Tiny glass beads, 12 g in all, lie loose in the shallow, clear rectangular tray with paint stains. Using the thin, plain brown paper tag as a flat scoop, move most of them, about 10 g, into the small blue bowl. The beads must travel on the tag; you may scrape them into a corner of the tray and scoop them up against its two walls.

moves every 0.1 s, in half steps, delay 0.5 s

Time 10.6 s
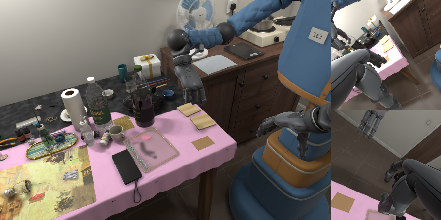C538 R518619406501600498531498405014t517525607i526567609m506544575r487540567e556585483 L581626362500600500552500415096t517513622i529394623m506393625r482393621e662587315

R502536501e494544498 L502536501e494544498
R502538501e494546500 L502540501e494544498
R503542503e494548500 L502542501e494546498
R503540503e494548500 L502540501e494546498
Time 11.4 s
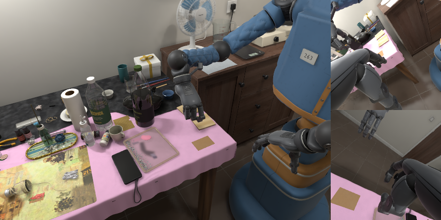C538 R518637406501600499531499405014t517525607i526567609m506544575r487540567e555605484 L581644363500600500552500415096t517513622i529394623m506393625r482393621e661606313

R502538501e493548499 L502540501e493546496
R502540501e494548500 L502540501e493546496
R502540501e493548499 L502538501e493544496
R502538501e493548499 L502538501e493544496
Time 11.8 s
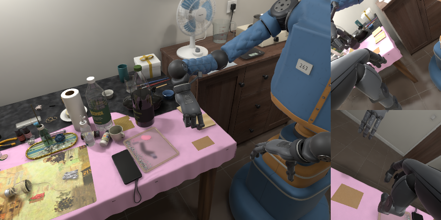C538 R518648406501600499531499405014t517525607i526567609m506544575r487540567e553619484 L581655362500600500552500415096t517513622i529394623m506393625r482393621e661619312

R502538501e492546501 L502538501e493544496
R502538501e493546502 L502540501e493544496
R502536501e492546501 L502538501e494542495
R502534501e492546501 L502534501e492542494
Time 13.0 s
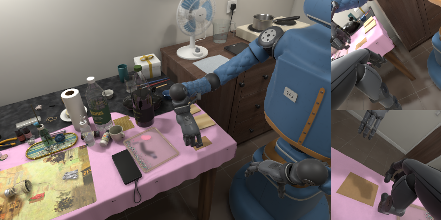C538 R518671406501600499532498405014t517525607i526567609m506544575r487540567e549647486 L581679363500600500552500415096t517513622i529394623m506393625r482393621e658645308

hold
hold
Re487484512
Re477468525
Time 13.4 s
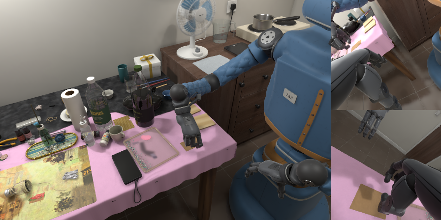C538 R518671406501600498531498405014t517525607i526567609m506544575r487540567e548649487 L581679363500600500552500415096t517513622i529394623m506393625r482393621e658646308

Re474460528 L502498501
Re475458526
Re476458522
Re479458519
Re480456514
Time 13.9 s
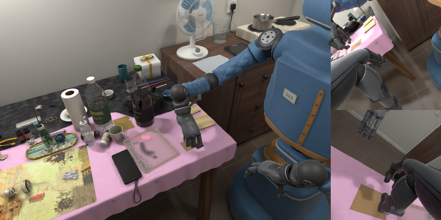C538 R518672406501600499532498405014t517525607i526567609m506544575r487540567e546646490 L581679363500600500552500415096t517513622i529394623m506393625r482393621e658646308

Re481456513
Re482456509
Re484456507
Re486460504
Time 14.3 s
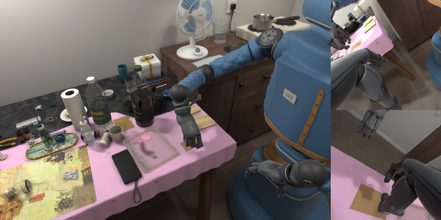C538 R518672406501600499531498405014t517525607i526567609m506544575r487540567e541636496 L581679363500600500552500415096t517513622i529394623m506393625r482393621e658646308

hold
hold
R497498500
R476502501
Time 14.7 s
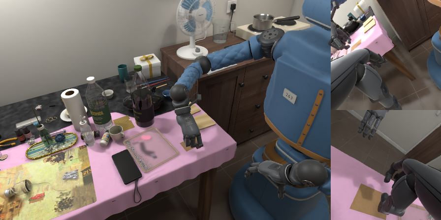C538 R518672406501600499531498405014t517525607i526567609m506544575r487540567e537626499 L581679363500600500552500415096t517513622i529394623m506393625r482393621e658646308

R455506501500498500500
R449510501
R455512501500498500500
R470514501
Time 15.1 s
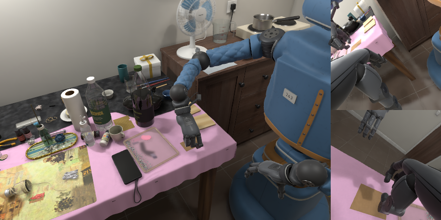C538 R517672406501600498531498405014t517525607i526567609m506544575r487540567e536624499 L581679363500600500552500415096t517513622i529394623m506393625r482393621e658646308

R486518501
R497522503
R502520501e499504492
R502512501
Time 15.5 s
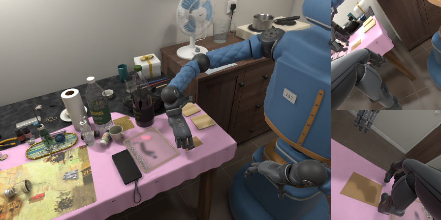C538 R507674406501600498533498405014t517525607i526567609m506544575r487540567e535624493 L581679363500600500552500415096t517513622i529394623m506393625r482393621e658646308

hold
hold
R502502501
R502506501
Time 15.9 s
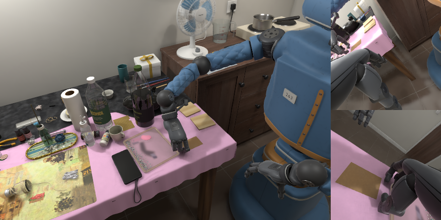C538 R505679406501600498533498406014t517525607i526567609m506544575r487540567e536626492 L581679363500600500552500415096t517513622i529394623m506393625r482393621e658646308

Rt499500501
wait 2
R514504514500514500500t499500502
R528502526500528500500
R539502531500530500500i500500501
R548504527500522500500
R554504520500508500500t501498502
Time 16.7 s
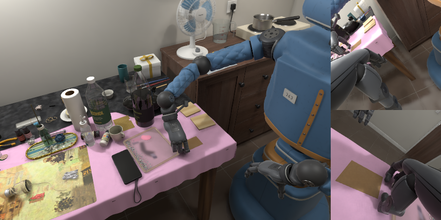C538 R505679406501600498533498405013t518526607i526567609m506544575r487540567e536626491 L581679363500600500552500415096t517513622i529394623m506393625r482393621e658646308

R560504516498496499500t501497502
R561504515500488497500
R562504516501486498500
R564504517501488498500t502497501i500500499e506498521
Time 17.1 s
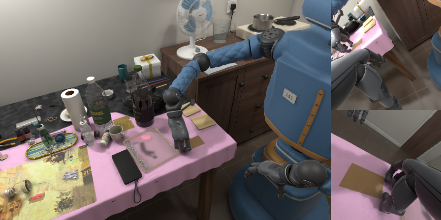C538 R510679410500600498516498401012t516527607i526567609m506544575r487540567e538625504 L581679363500600500552500415096t517513622i529394623m506393625r482393621e658646308

R563504519501490498500t502497501e508496522
R560504519500490500500
R558504521500492500500t502497501
R554504520500492497500
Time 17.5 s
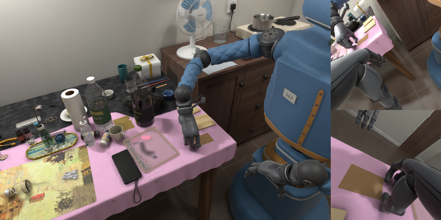C538 R520679413500600498518498402012t516527608i526567610m506544575r487540567e539626509 L581679363500600500552500415096t517513622i529394623m506393625r482393621e658646308

R545504517500494497500
R538504517500496500500
R534504516t501499501
R523504509t500502500i500498500m500500499r500500499
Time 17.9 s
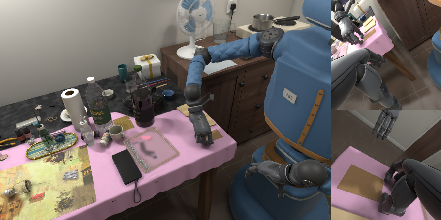C538 R532679417500600498526498403013t517525608i526567609m506544575r487540567e541625514 L581679363500600500552500415096t517513622i529394623m506393625r482393621e658646308

R512504505500498497500t500505499i499496499m500500497r500500497
hold
Rt500500501i500502501m500500501r500500501
hold
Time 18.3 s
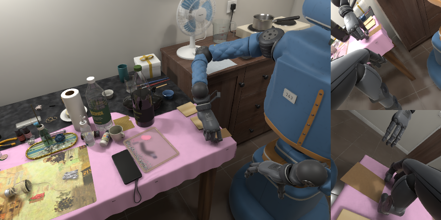C538 R542679421500600498530498405014t518525607i526567608m506544575r487540567e543625519 L581679363500600500552500415096t517513622i529394623m506393625r482393621e658646308

Rt500497502
R503496500t501492503i501508501
R503484500t501486502i501515501
R512478502t501481505i501518505
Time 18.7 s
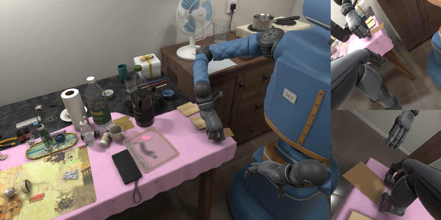C538 R544680422501600498531498405010t517527606i525563608m506544572r487540564e544625520 L581679363500600500552500415096t517513622i529394623m506393625r482393621e658646308

R523480507t500487504i501511505
R534486513t499495503i500503504
R542492515502500501500t499501501
R545496517
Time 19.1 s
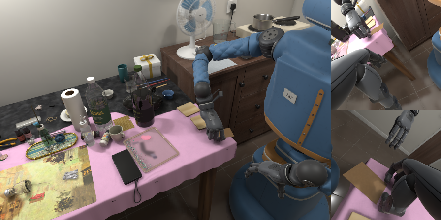C538 R544679421501600499531498405017t517523608i526570609m506544575r487540567e543625520 L581679363500600500552500415096t517513622i529394623m506393625r482393621e658646308

R545496517
R541498516
R534500513e505494510
R525502508
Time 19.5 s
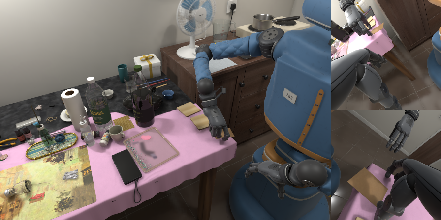C538 R549676423501600498531498405038t517509613i527583614m506544575r487540567e545623523 L581679363500600500552500415096t517513622i529394623m506393625r482393621e658646308

R518504507
R512504505
hold
R503498500
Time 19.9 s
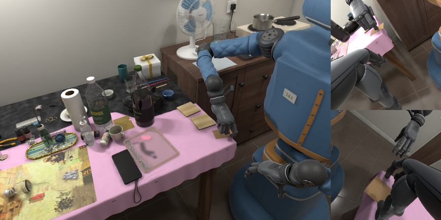C538 R557675427500600499531499405036t517511613i527582614m506544575r487540567e546623526 L581679363500600500552500415096t517513622i529394623m506393625r482393621e658646308

hold
hold
R501502498t500498503i500503503
R501506496
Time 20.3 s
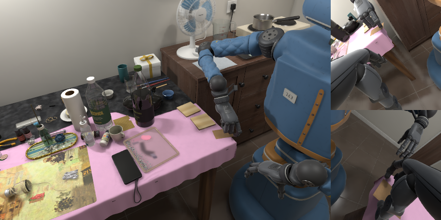C538 R561677428501600499531499405036t517511613i527582614m506544575r487540567e547623527 L581679363500600500552500415096t517513622i529394623m506393625r482393621e658646308

R501510496t500498503i500502503
R502510501
R500506506
R498500509
R497498513
R497498516
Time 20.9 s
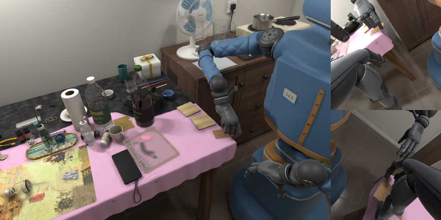C538 R561678427501600499531499405039t517509615i527585617m506544575r487540567e547624526 L581679363500600500552500415096t517513622i529394623m506393625r482393621e658646308

R500498516
R500498513
hold
hold
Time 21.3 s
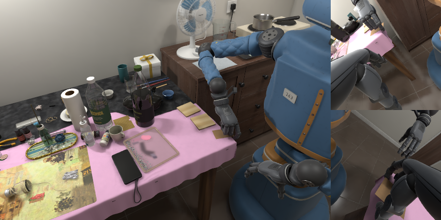C538 R561679428501600499531499405039t517508616i527585618m506544575r487540567e548624527 L581679363500600500552500415096t517513622i529394623m506393625r482393621e658646308

hold
hold
R503498503500504500500t500503496i500497496
R502498504500508500500t501503500i500497500
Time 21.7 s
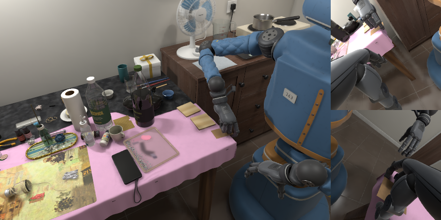C538 R560679431501600499531499405039t517508616i527585618m506544575r487540567e549622530 L581679363500600500552500415096t517513622i529394623m506393625r482393621e658646308

R502498504500510500500t500509499i499491499m500500498r500500498
R502498504502508501500t500501500i500499500m500500501r500500501
R502498501502506501500t500506498i499494497m500500498r500500498
Rt501509498i500491497m500500497r500500497
Rt501511498i499489497r500500497
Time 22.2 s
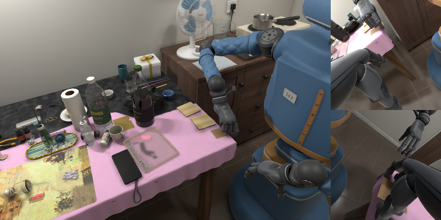C538 R560679432501600499529499404037t517510614i527583616m506544575r487540567e549622530 L581679363500600500552500415096t517513622i529394623m506393625r482393621e658646308

Rt500496500i501504500m500500502r500500502
Rt500497500i501504500m500500501r500500501
Rt500500499i500501500m500500497r500501498
R502498501500496500500t500495498i501505499m500500502r500500501
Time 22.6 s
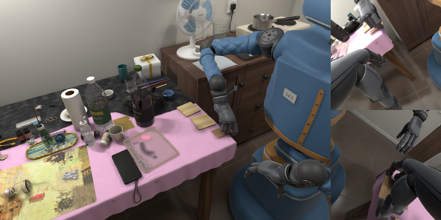C538 R560680432500600500524500403029t517515614i527577615m506544574r487540566e550622531 L581679363500600500552500415096t517513622i529394623m506393625r482393621e658646308

R503498503502488504500t500494499
R503500503503484505500m500500504
R504502501506484505500
R503502500506484505500
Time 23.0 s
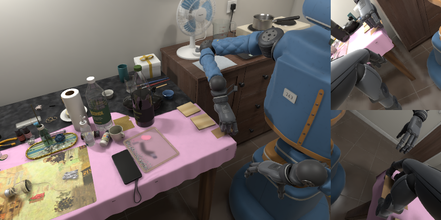C538 R560679432500600500524500403026t518517613i526576614m506544572r487540564e550622531 L581679363500600500552500415096t517513622i529394623m506393625r482393621e658646308

R502500501506482505500
R502498501505486504500
hold
R502498501
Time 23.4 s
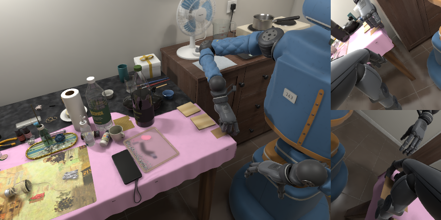C538 R560680433497600502533503406034t518512612i527581613m506544575r487540566e549622529 L581679363500600500552500415096t517513622i529394623m506393625r482393621e658646308

hold
hold
R503498500t499498503i500503503
R503500497i500503504
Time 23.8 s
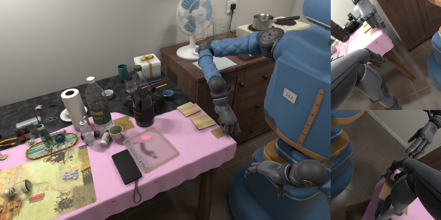C538 R560680433494600505542507409034t517511612i527581613m506544575r487540566e547623527 L581679363500600500552500415096t517513622i529394623m506393625r482393621e658646308

R503498497498502499500t500498503i500502503
R503494500498504499500t500499501
R500488500497508497500
R498484499494512495500
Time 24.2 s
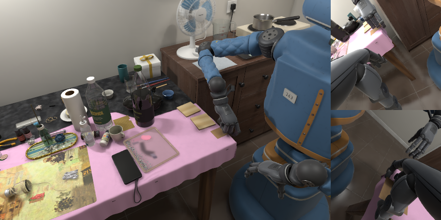C538 R560680433494600505542507409034t517511612i527581613m506544575r487540566e547623527 L581679363500600500552500415096t517513622i529394623m506393625r482393621e658646308

R500482500492514494500
R500484503492514494500
R499490502495510496500
hold
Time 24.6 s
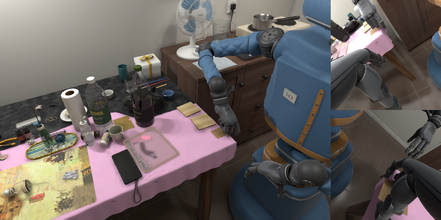C538 R560680432496600504539505408038t517509615i527584617m506544575r487540566e548622528 L581679363500600500552500415096t517513622i529394623m506393625r482393621e658646308

hold
hold
R502498501t500503496i500497496
Rt501504500i500496500
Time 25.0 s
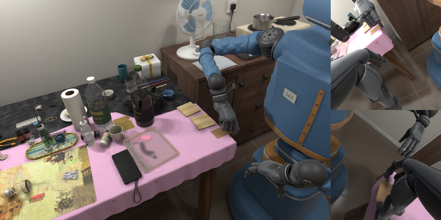C538 R560677432500600499530499405038t517509615i527584617m506544575r487540566e549621531 L581679363500600500552500415096t517513622i529394623m506393625r482393621e658646308

R502500501t500502497i500498497
R502502501t500504499i500497499m500500499
R502506501t500508498i499493497m500500497r500500497
R502506501t500499499i500501499m500500501r500500501
R502506501m500500501r500500501
R502506501
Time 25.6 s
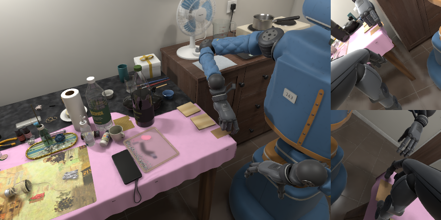C538 R559677432500600499530499405034t517512614i527581615m506544575r487540566e550621531 L581679363500600500552500415096t517513622i529394623m506393625r482393621e658646308

hold
hold
hold
hold
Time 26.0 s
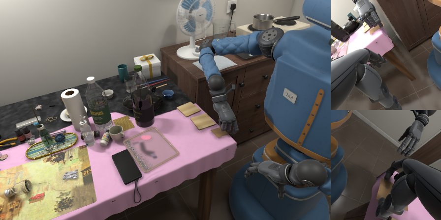C538 R559678432500600499530499405027t517516612i527576613m506544573r487540565e550622531 L581679363500600500552500415096t517513622i529394623m506393625r482393621e658646308

hold
R503496497
hold
hold
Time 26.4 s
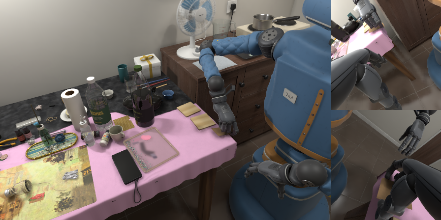C538 R559679433500600499530499405034t517512612i527581613m506544575r487540567e550622531 L581679363500600500552500415096t517513622i529394623m506393625r482393621e658646308

R502498501
hold
Rt500503496i500497496
Rt500505496i500495496
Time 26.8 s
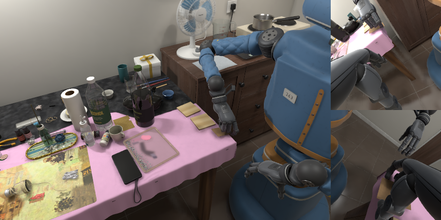C538 R559679432500600499530499405034t517512612i527581613m506544575r487540567e550622531 L581679363500600500552500415096t517513622i529394623m506393625r482393621e658646308

R502500501
Rt500503499i500499500
Rt500503499i500497499m500500499r500500499
Rt500504499i499495499m500500497r500500497
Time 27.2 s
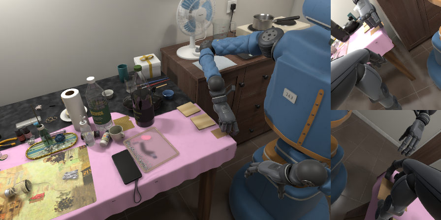C538 R559679432500600499530499405033t517512611i527580612m506544575r487540567e550622531 L581679363500600500552500415096t517513622i529394623m506393625r482393621e658646308

hold
R503494500m500500497r500500497
R503490500m500500497r500500497
R502486501t501504499m500500497r500500497
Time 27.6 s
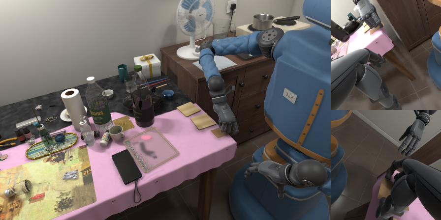C538 R559680432500600499530499405028t517516608i527577609m506544575r487540567e550622531 L581679363500600500552500415096t517513622i529394623m506393625r482393621e658646308

R502484501
R502480501m500500497r500500497
R503478500
R503484500
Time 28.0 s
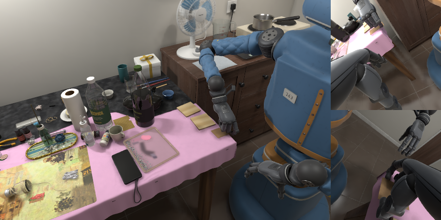C538 R559679432500600499530499405027t517516608i527577609m506544571r487540563e550622531 L581679363500600500552500415096t517513622i529394623m506393625r482393621e658646308

Rm500501498r500501499
hold
hold
R495496496500502497500
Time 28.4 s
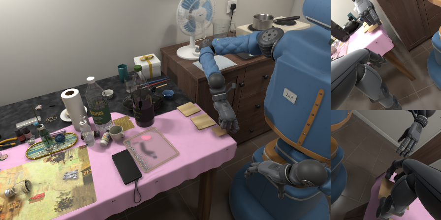C538 R559676432500600499530499405027t517516608i527577609m506544568r487540560e550621531 L581679363500600500552500415096t517513622i529394623m506393625r482393621e658646308

R486494488500508497500
R473492480498516496500
R458490472498524493500
R443488462496532489500e481502473
R432486453496538486500
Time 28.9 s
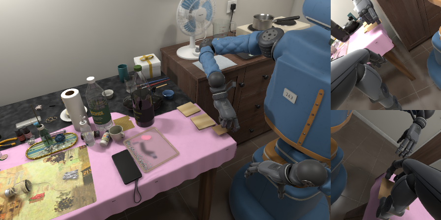C538 R559675432500600499530499405028t517516608i527577609m506545566r487541558e549620531 L581679363500600500552500415096t517513622i529394623m506393625r482393621e658646308

R423486448496542486500
R419486447496542486500
R416486450496542486500
R415486449495544488500 L503498500
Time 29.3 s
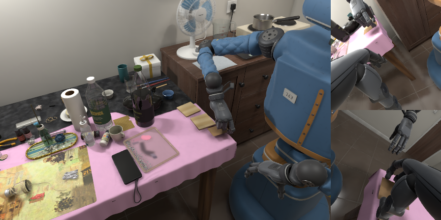C538 R554673428504600498519497402028t517516608i527577609m506545566r487541558e548621529 L581679363500600500552500415096t517513622i529394623m506393625r482393621e658646308

R412488449495544488500
R409488449496542486500e479504441
R408488451496542486500e479500438
R406490450495544488500e482502435
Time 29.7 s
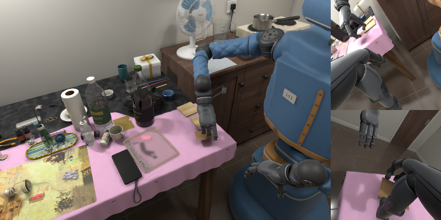C538 R535671415515598492484494401028t517516608i527577609m506545566r487541558e542624518 L581679363500600500552500415096t517513622i529394623m506393625r482393621e658646308

R405492451496544489500e484502429
R403492454496542489500e485498422
R403496457495542488500
R404500458496542489500
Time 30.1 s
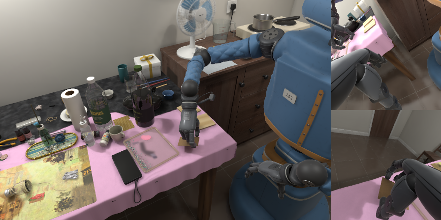C538 R515668403523596483453496412028t517517608i527577609m506545566r487541558e538625506 L581679363500600500552500415096t517513622i529394623m506393625r482393621e658646308

R419502466498536490500
R435504474498528493500
R458506485498520496500
R478508492498512499500
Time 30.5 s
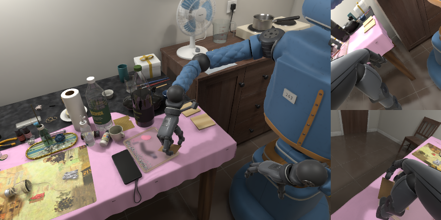C538 R494667392526593473427500431028t517517608i527577609m506545566r487541558e535624490 L581679363500600500552500415096t517513622i529394623m506393625r482393621e658646308

R491504498500506500500
hold
hold
hold
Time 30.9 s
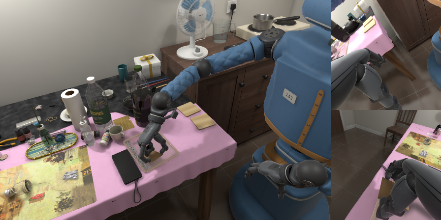C538 R478668385526590465413505451028t517517608i527577609m506545566r487541558e535623475 L581679363500600500552500415096t517513622i529394623m506393625r482393621e658646308

hold
R502502504
R499506504
R499508504
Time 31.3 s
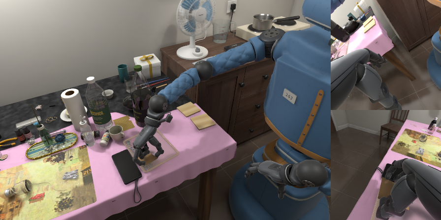C538 R476669384525590464411506454028t517517608i527577609m506545566r487541558e535623473 L581679363500600500552500415096t517513622i529394623m506393625r482393621e658646308

R500508503500500503500
R500506503
R499504504503500503500
hold
hold
